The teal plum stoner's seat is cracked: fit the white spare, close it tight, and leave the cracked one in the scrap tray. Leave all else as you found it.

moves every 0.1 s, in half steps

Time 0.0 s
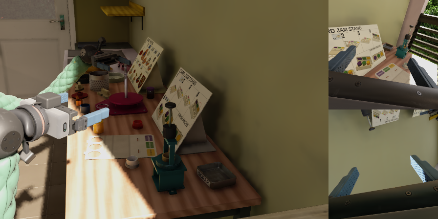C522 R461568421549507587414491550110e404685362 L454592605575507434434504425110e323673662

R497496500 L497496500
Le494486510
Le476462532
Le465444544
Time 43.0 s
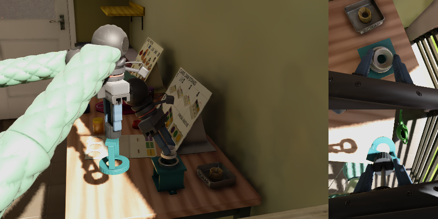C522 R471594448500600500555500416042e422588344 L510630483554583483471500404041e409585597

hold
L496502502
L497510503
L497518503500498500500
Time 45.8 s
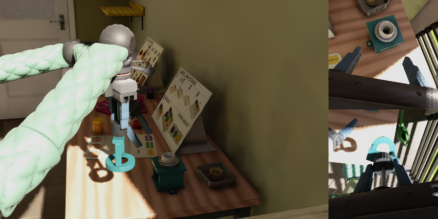C522 R476594453500600500558500419042e425588347 L487624491554583484472500404098e402579611

R559498560501486498500 L402478530e473484545
R568498568500484500500e558490570 L404480527502500501508
R571500571498482499500e559488576 L414482524
R572502573500482497500e555490575 L425486521
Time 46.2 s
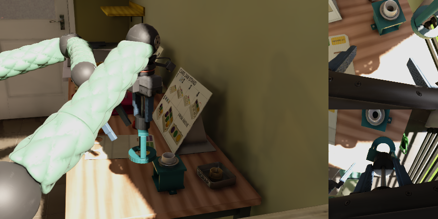C522 R491595467500600500568500427042e437585361 L468620496554583484472501404108e395574622

R567506570501484498500 L447492516
R565510565500484500500 L467494509
R560514559500484500500 L482496503
R548516548501486498500
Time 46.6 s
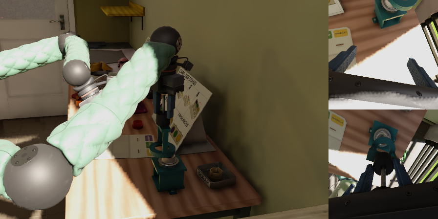C522 R505598480500600500576501435042e446584375 L462620498554583485472500404108e392573626

R533512533500492497500
R517504520498494499500
R507498511
hold
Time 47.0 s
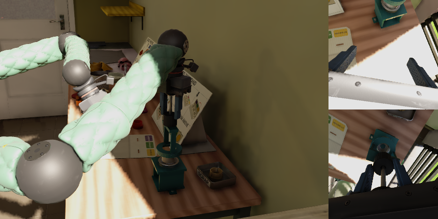C522 R509600484500600500578500438042e449585381 L462620498554583485472500404108e392573625

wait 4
R497494500
hold
hold
hold
R496502502501498498500
R496510502
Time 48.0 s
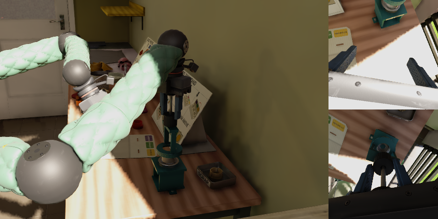C522 R509601484501600500579500438042e449585380 L462620498554583485472500404108e392573626

R496520502500496500500e503510503
R495524503e503512503
R495524503e503514503
R496518502
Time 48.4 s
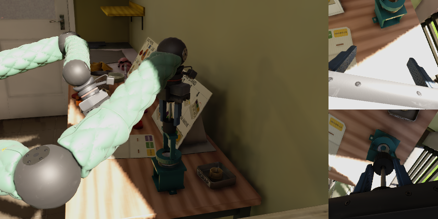C522 R509607484500600500580500440042e449587379 L462620498554583485472500404108e392573626

R497512500
R497506500
R497500500
R496498502500498500500
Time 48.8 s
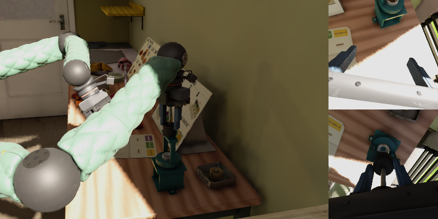C522 R509609484500600500580500440042e448588379 L462620498554583485472500404108e392573626

hold
hold
R496498502500522500500
R496498502500548500500
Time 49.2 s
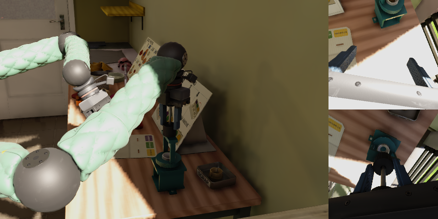C522 R509609484500600500577500436042e449588379 L462620498554583485472500404108e392573626

R496498502500574500500
R494498500502592501500e502496504
R494498500502602501500
R494498500502608501500
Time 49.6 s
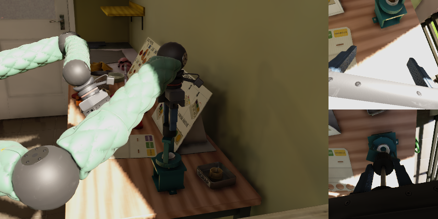C522 R509609484501600500525500403042e448587378 L462620498554583485472500404108e392573626

R494498500502610501500
R496498502502610501500
R496498502502610501500e502498504
R496498502503606503500
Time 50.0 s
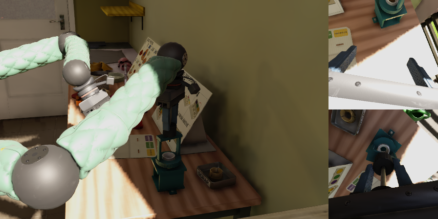C522 R509609484500600500447500415042e448586378 L462620498554583485472500404108e392573626

R496498502503608503500
R496498502502610501500e502500504
R496498502502606501500
R496498502502608501500
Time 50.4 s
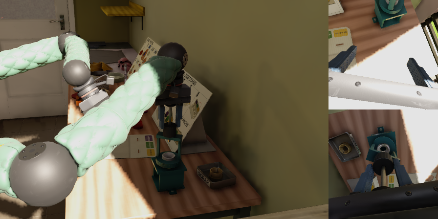C522 R509610484500600500402500478042e447584378 L462620498554583485472500404108e392573625

R496498502502608501500e502498504
R496498502502606501500
R497498503502606501500
R497498503502606501500
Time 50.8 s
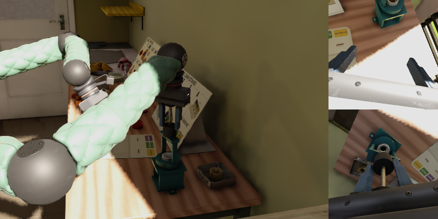C522 R509610484500600500415500553042e447583377 L462620498554583485472500404108e392573626

R497498503502608501500e502498504
R497498503502606501500
R499498502502608501500
R499498502503608500500e502498504
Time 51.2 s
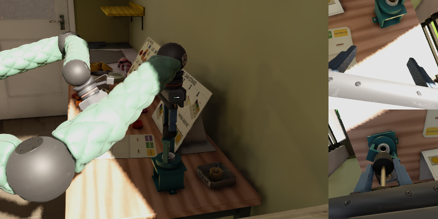C522 R509610484500600500479500598042e447582377 L462620498554583485472500404108e392573626

R499498502503608500500
R499498502503608500500
R499498502503608500500e502498504
R499498502503608500500
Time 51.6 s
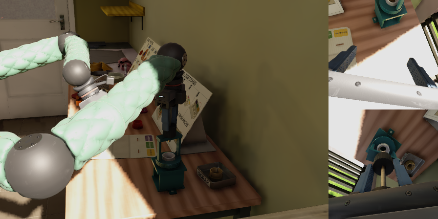C522 R509610484500600500555500584042e446580377 L462620498554583485472500404108e392573625

R497498500503608500500
R497498500503608500500e502496504
R497498500503602500500
R497498500501592498500
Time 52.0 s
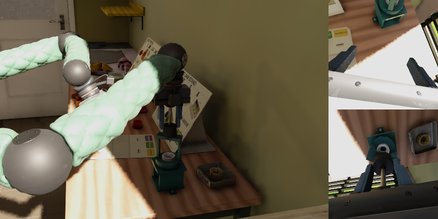C522 R509610484500600500598500521042e446578377 L462620498554583485472500404108e392573625

R497498500501572498500
R497498500501550498500
R497498500501530498500
R497498500501516498510
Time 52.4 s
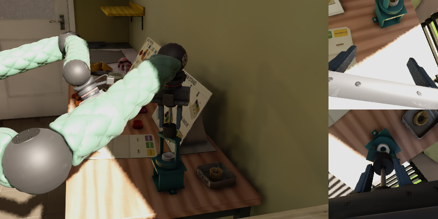C522 R509610484500600500598500480042e446577377 L462620498554583485472500404108e392573625

R497498500501506498509
hold
hold
R496496502500496500500
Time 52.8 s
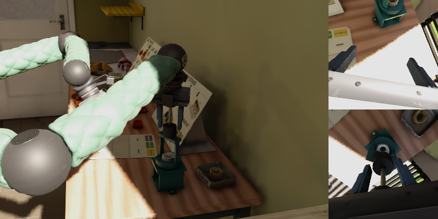C522 R509610484501600501597500478051e445578376 L462620498554583485472501404108e392573625

R496494502500478500500
R497494500500454500500e505502510
R497494500500428500500
R499494502498408499500
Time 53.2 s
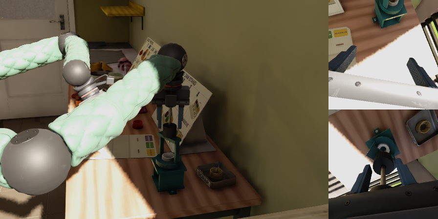C522 R509610484500600501600500510051e445578377 L462620498554583485472500404108e392573625

R499496502500398497500
R496496502501392498500e508510509
R496496502500392500500
R496494502498392499500
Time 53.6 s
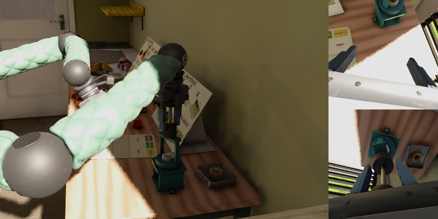C522 R509610484500600501565499576051e446579377 L462620498554583485472501404108e392573626

R497498500500392497500
R497498500501394498500e506510508
R497496500500392500500
R496494502498394499500
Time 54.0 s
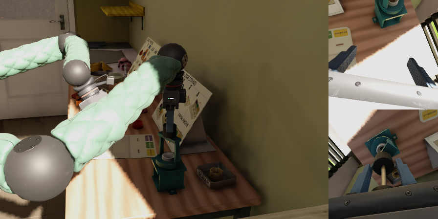C522 R509610484500600501491499600051e446581377 L462620498554583485472500404108e392573626

R497496503500392497500
R497498500501392498500e508514509
R497498500500392500500
R497496500498394499500
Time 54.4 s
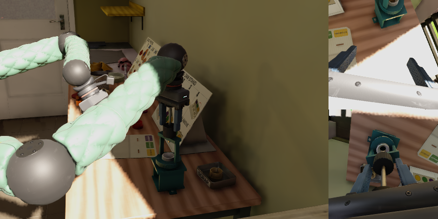C522 R509610484500600501422499563051e447583377 L462620498554583485472500404108e392573626

R496496502498394499500e508510512
R496496502500392500500
R497496500500390500500
R497496500501394498500e505508507
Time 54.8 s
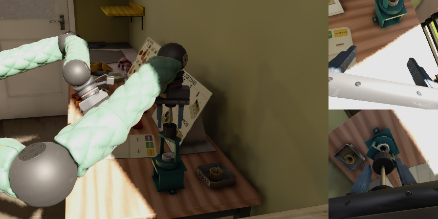C522 R509610484500600501401500489051e448585378 L462620498554583485472500404108e392573626

R497496500501392498500
R497496500498392499500
R497498503498392499500
R497496503500394500500e507508511
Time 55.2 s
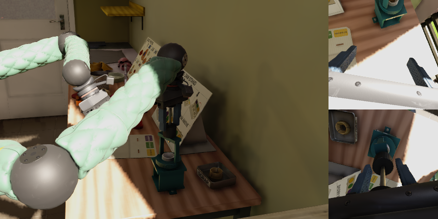C522 R509610484500600500438500421051e448586378 L462620498554583485472500404108e392573626

R497496500500392500500
R497496500498392499500
R497496500500394497500
R497496500501392498500e506512508
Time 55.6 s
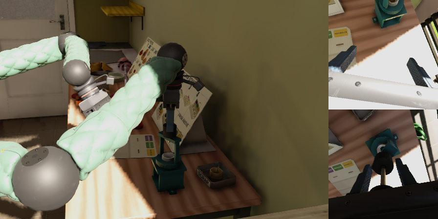C522 R509610484500600500512500401051e448588378 L462620498554583485472500404108e392573625

R497496500500398500500
R496496502498408499500
R497498503498428499500e507508511
R499498502500450500500
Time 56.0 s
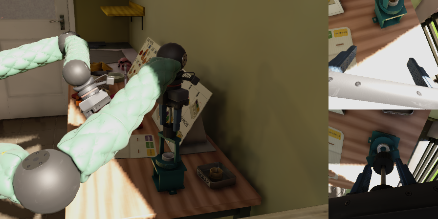C522 R509610484500600500571500430051e448589378 L462620498554583485472500404108e392573626

R497498500500468500500
R497498500500484500500
hold
hold
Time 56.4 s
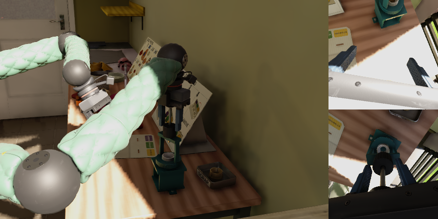C522 R509610484500600501581500441051e449589378 L462620498554583485472500404108e392573626

R496496502500500500460
R496496502500500500460
R497496500500500500460
R497498500500500500460
R497498500498500499490
R497498500500500500490
R497498500500500500490
hold
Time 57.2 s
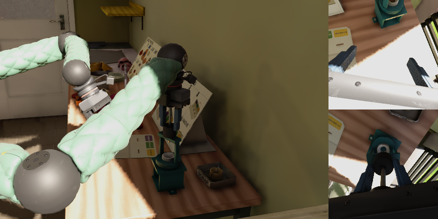C522 R509610484500600501581500442041e449589378 L462620498554583485472500404108e392573625

hold
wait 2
R497498500500522500500
R497498500500548500500
R497498500500574500500e504494508
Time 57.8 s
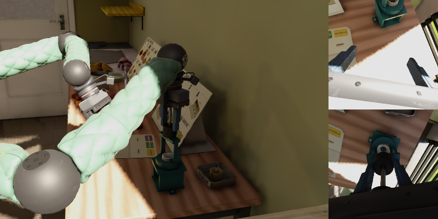C522 R509610484500600501566500424041e449589378 L462620498554583485472500404108e392573625

R497498500500592500500
R497498500500604500500
R497498500499608502500
R496498502500606503500e505500510
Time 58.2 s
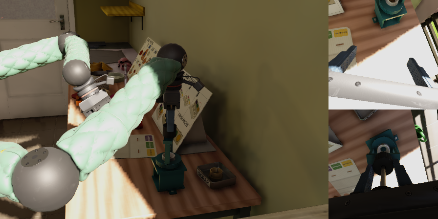C522 R509610484500600500495500400041e448588378 L462620498554583485472500404108e392573625

R496498502502608501500
R497498500500608500500
R497498500500610500500e504494508
R496498502502608501500
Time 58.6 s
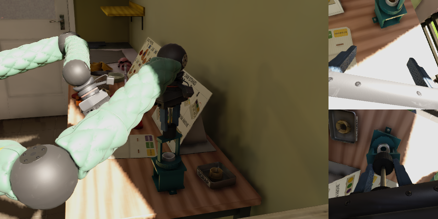C522 R509610484500600500425500433041e448586378 L462620498554583485472500404108e392573625

R496498502502608501500
R496498502502608501500
R496498502500608503500e504494508
R496498502500608503500
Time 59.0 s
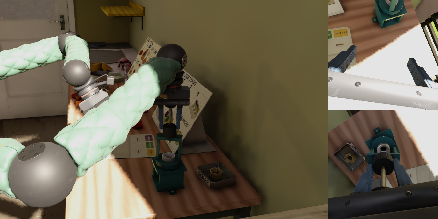C522 R509610484501600500400501507041e447584377 L462620498554583485472500404108e392573625

R496498502502608501500
R496498502502606501500
R496498502503608503500e502498504
R496498502503608503500
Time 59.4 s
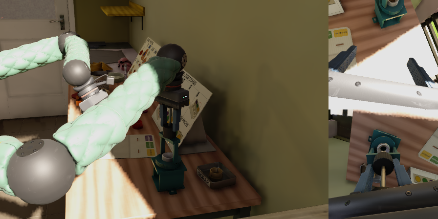C522 R509611484501600500435501576041e447583377 L462620498554583485472500404108e392573625

R496498502503608503500
R496498502503608503500
R496498502504608501500e502498504
R496498502504606501500
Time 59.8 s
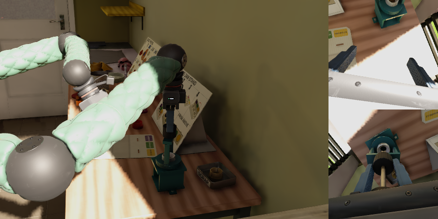C522 R509611484501600499508501600041e447581377 L462620498554583485472500404108e392573625

R496498502504610501500
R496498502504610501500
R496498502503606500500e502496504
R497498500504608498500
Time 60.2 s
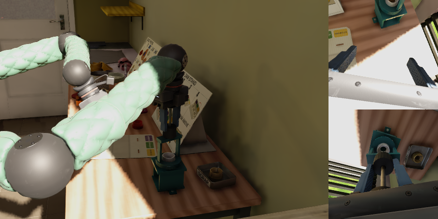C522 R509611484500600500577500563041e446580377 L462620498554583485472500404108e392573625

R497498500501606498500
R497498500501600498500
R497498500501592498500e502494507
R497498500501574498500
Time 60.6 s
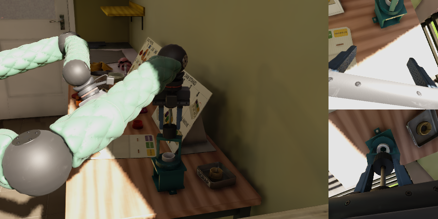C522 R509611484500600500600500498041e446578377 L462620498554583485472500404108e392573625

R497498500501552498500
R497498500501532498500
R497498500501516498510
hold
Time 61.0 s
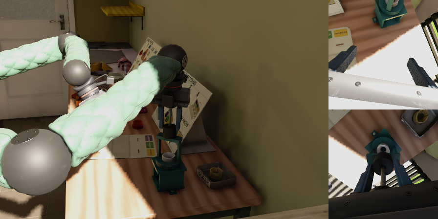C522 R509611484500600501597500477045e445578376 L462620498554583485472500404108e392573625

hold
hold
R497494503498496499500
R497494503498476499500
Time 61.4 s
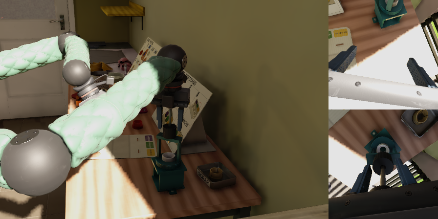C522 R509611484501600500598500481051e445578376 L462620498554583485472501404108e392573625

R497492503500452500500
R497494500500426500500
R497496500500404500500e508510509
R497496500498392499500
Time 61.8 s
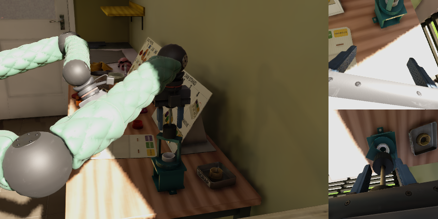C522 R509611484500600501592500539051e446579377 L462620498554583485472500404108e392573625

R496496502500390497500
R496496502501390498500
R497496500500390500500e506512508
R497498500498396499500
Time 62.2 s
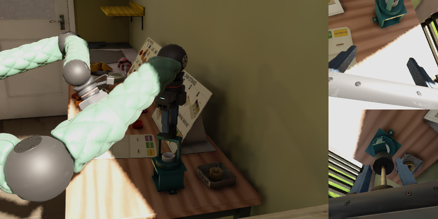C522 R509611484500600501535499594051e446581377 L462620498554583485472500404108e392573626

R497496503500404497500
R497496503501426498500
R497498500500446500500e505506507
R497500500500470500500
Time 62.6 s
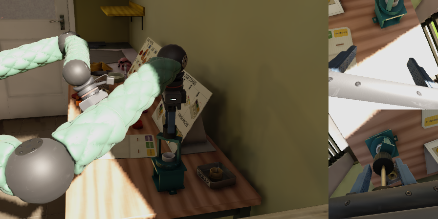C522 R509611484500600501485499599051e447582377 L462620498554583485472500404108e392573626

R496498502500486500500
R496498502500494500500
hold
hold
R497496500500500500460
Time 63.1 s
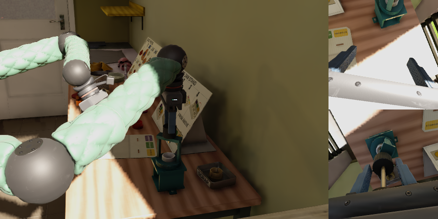C522 R509611484500600501481499598051e447582377 L462620498554583485472500404108e392573626

R497496500498500499460
R497496500498500499460
R497496503500500500460
R497496500500500500490
R497496500500500500490
R497496500500500500490
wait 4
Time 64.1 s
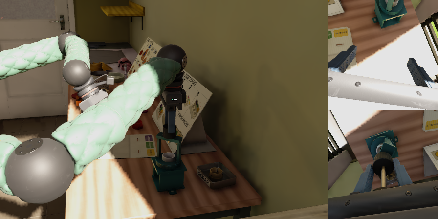C522 R509611484500600501481499598042e447582377 L462620498554583485472500404108e392573625

R499496502500520500500
R499496502500540500500
R497496500500564500500
R497496500502580501500
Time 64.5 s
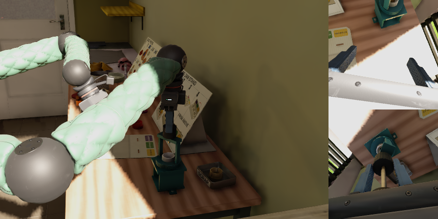C522 R509611484501600501515499599042e447582377 L462620498554583485472500404108e392573625

R497496500502588501500e504494508
R497496500502592501500
R497496500502588501500
R497496500502582501500
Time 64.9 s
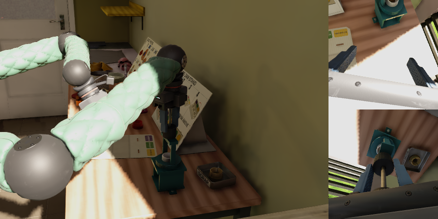C522 R509611484500600500569500572042e446580377 L462620498554583485472500404108e392573625

R497496500502570501500
R497496500501552498500
R497496500501532498490
R497496500501520498490
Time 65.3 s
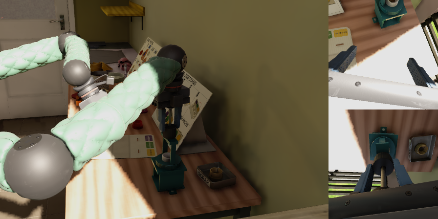C522 R509611484500600500586499550042e446580377 L462620498554583485472500404108e392573625

R497496500500516500490
hold
hold
hold
hold
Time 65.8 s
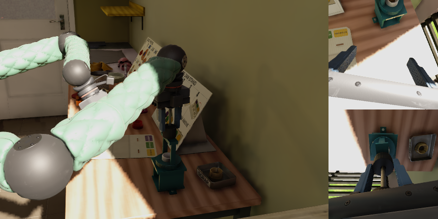C522 R509611484501600500587499549042e446580377 L462620498554583485472500404108e392573625

R497496500500510500519
Re504498508
hold
hold
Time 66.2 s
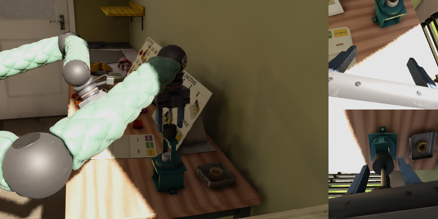C522 R509611484500600500589499546061e446579376 L462620498554583485472500404108e392573625

R497490503500502500505
R496480502
R496460502500498500513
R497438500500494500500
